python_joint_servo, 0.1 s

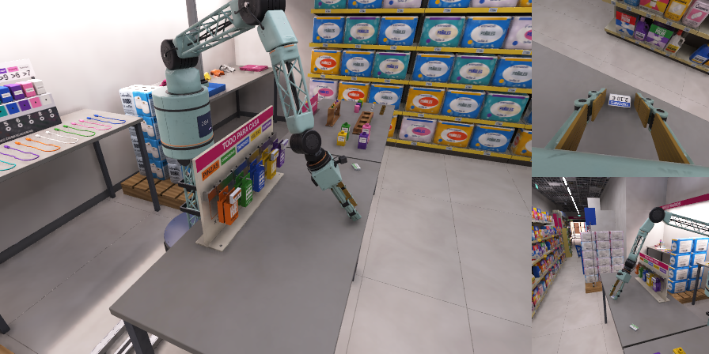R joints 24 68 91 104 24 -142, 980 -273 880, 55 19 -81, 32 -95 0, 72. Torso joints 340. Base. Camera 1068 -1280 1574, -36 79 -50, 91 41 -1
arm.servo_j([0.416, 1.179, 1.582, 1.810, 0.421, -2.475])
arm.gripper.move(0.072)
torso.move(0.340)
base.move(0.000, 0.000, 0.000)

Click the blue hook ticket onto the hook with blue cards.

arm.gripper.move(0.032)
